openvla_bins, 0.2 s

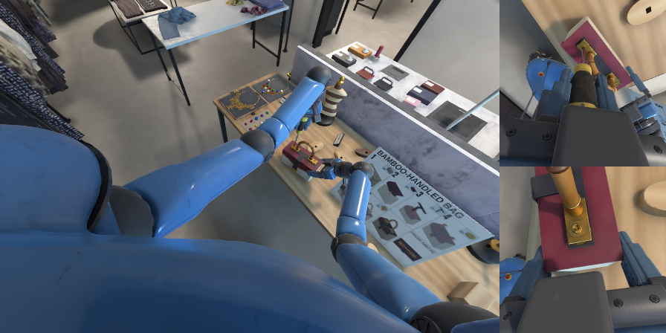R 319 4 893, -50 -6 86, 70 -62 36, 83. L 220 -174 783, -1 50 87, 100 9 -4, 30. Base. Head 18 60. Camera 1719, 0 -50 -87

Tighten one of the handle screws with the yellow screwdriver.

128 128 128 128 128 128 212 128 128 127 128 169 197 1 128 128 128 128 128
